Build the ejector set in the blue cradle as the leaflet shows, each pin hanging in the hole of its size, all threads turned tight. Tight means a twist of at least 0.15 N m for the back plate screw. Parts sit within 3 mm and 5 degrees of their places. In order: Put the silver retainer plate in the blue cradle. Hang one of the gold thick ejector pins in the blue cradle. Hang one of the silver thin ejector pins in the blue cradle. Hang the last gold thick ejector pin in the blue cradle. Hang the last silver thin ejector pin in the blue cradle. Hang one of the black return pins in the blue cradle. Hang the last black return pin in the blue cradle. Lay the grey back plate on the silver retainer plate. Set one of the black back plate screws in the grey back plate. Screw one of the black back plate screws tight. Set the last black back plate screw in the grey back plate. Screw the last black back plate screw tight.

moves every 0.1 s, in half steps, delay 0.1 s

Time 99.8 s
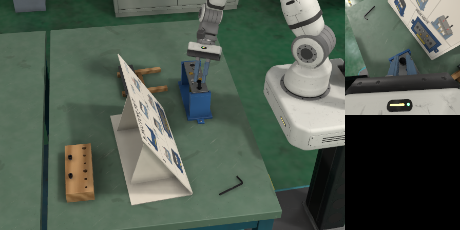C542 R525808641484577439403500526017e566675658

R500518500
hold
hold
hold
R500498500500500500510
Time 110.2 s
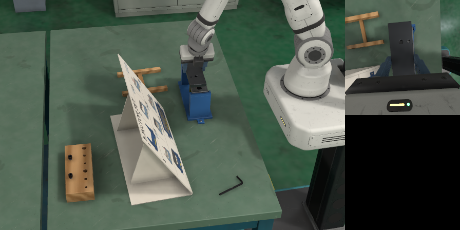C542 R521807659494593537599500515056e567670634

R509506498
R503510498
R500510500
R502508499
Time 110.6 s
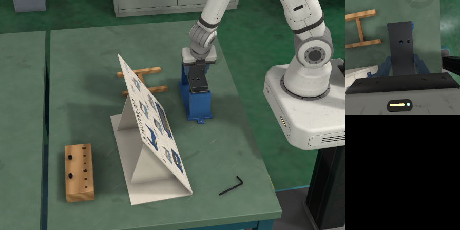C542 R523810659494593537599500515056e565670634

R502506499
R500506500
hold
hold
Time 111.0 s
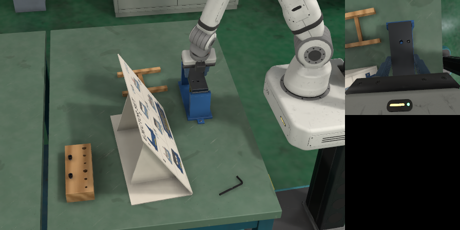C542 R523812659494593537599500515056e563672634

hold
hold
R500502500500500500510
hold
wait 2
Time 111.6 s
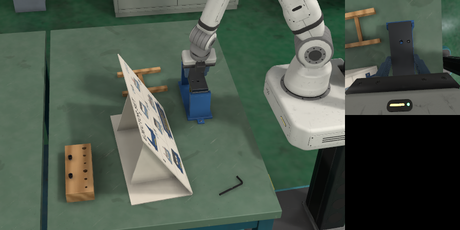C542 R523812659494593537599500515061e563672634

hold
hold
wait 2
R502488499
R499474498
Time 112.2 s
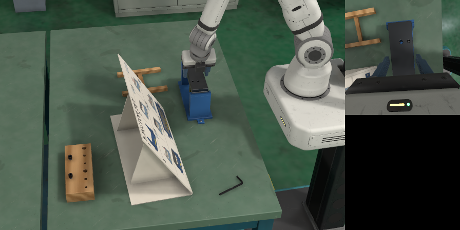C542 R523812659494593537599500515066e563672634

R492454493500498500500
R481438487500494500500
R460428472500486500500
R442426458499478498463
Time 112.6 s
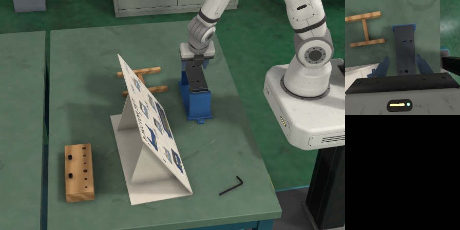C542 R520802657493593537598501518066e570668632

R430432449499474498500
R425436446499474498500
R424440444499474498500
R423440442499474498500
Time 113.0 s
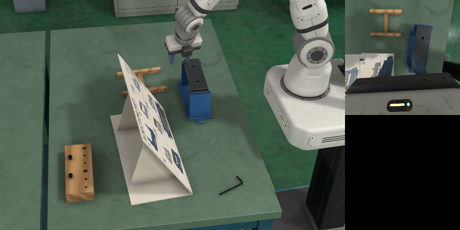C542 R505787646487593535593500536043e577665628

R424440444497474500500
R423440445497472500500
R421442444499472498500
R422444441499472498500
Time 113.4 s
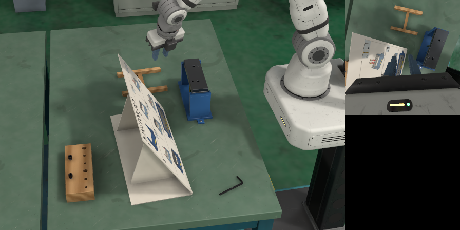C542 R489775634482593530585499553029e576665625

R421448439497472500500
R421450439497472500500
R418458439499470498500
R414468434500470500500
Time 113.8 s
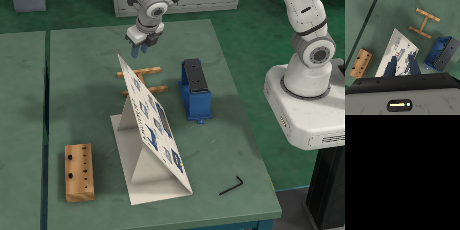C542 R473764622477594525572499569029e570668622

R413484430498470501500
R415498428497470500500
R418518429497470500500
R422536431499470498500
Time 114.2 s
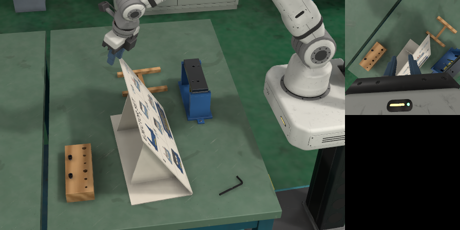C542 R455761607473594519555499583029e559675617

R429554431498472501500
R435564436498476501500
R441572439498478501500
R443578443498478501500
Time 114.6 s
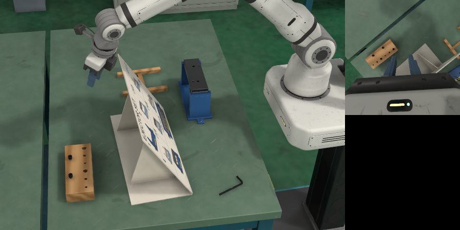C542 R441772593471595513538499592029e545687610

R448584446498480501500
R452586448497482500500
R453588450499484498500
R456592453500484500500
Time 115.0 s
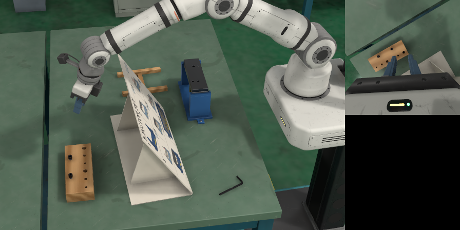C542 R430790582470595508525499597029e533703604

R462596458498486501500
R468598464498488501500
R477592475498490501500
R485582483
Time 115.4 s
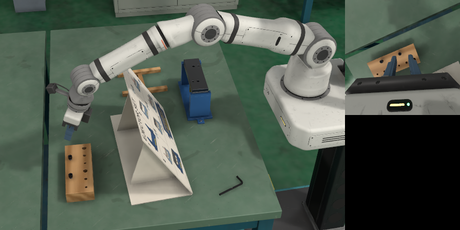C542 R422810573470595505515499599029e525722599

R494556492498496501500
R498534497
R499514498
hold
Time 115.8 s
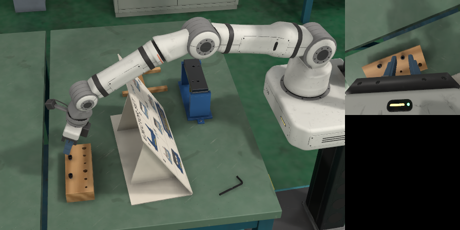C542 R421820571469595504513500599029e522732598

hold
R501498502
R501500502500500500492
R500510500
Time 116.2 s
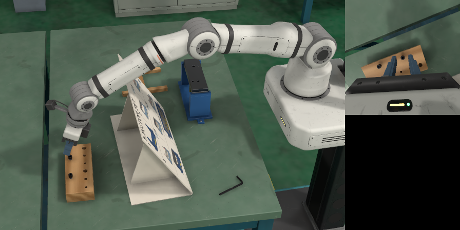C542 R421821571469595504513500599029e521733598

R500520500
R500528500
R500530500
R502528499
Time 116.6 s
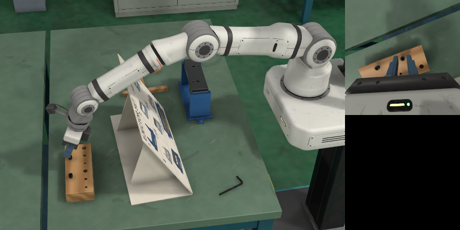C542 R421825571469595504513500599021e521735598

R502522499
R500512500
hold
hold
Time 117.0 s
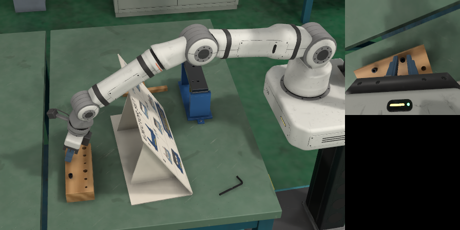C542 R421829571469595504513500599021e520738598

R501500502500500500479
hold
hold
hold
hold
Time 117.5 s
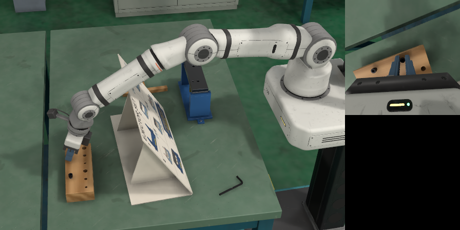C542 R421829572469595504513500599013e520738598

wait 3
R502486499
R502472499
R500444500
R500422503
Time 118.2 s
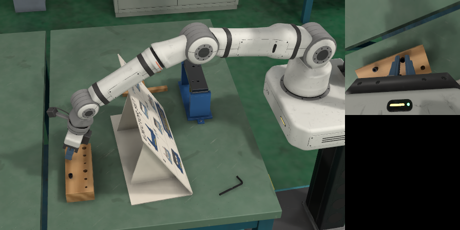C542 R421827571469595504513500599012e521736598

R503402510500502500500
R507394522500504500500
R511394542500508500500
R515406564502512499500
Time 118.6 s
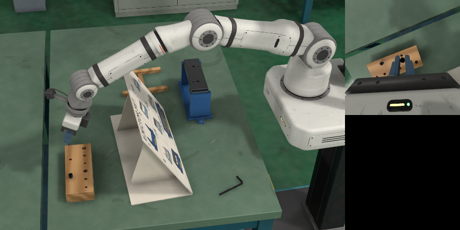C542 R421808573469595504514500599012e524724600

R519424583502514499500
R523440595500516500500
R526454603500518500500
R529462607500518500500
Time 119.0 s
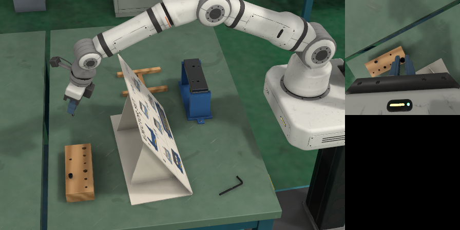C542 R425792589469595507523500597012e529708608

R531466609502520499500
R532466608502522499500
R534468607500522500500
R539470608500522500500
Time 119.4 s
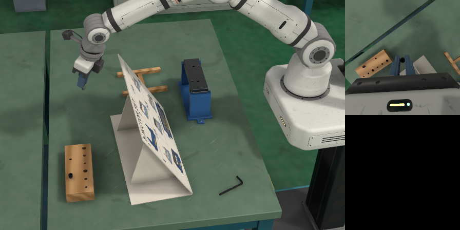C542 R431784612471595512537500593012e535697618

R544474607502524499500
R550476605502526499500
R558482599500530500500
R566486596500532500500
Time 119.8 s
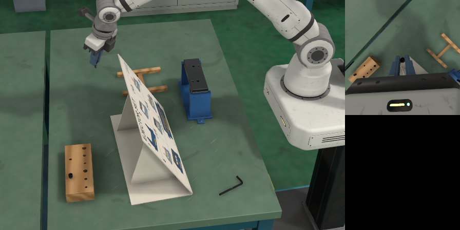C542 R440779634473595516552500585012e542688627

R577492588502534499500
R587500578500538497500
R595510564500540500500
R599518554500540500500
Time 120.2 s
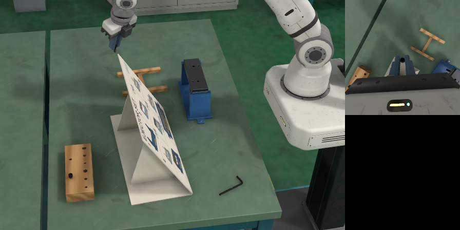C542 R455777653478595522572500570012e552679634

R604524540502540499500
R605528532500540497500
R605532525502540499500
R607534521500540500500
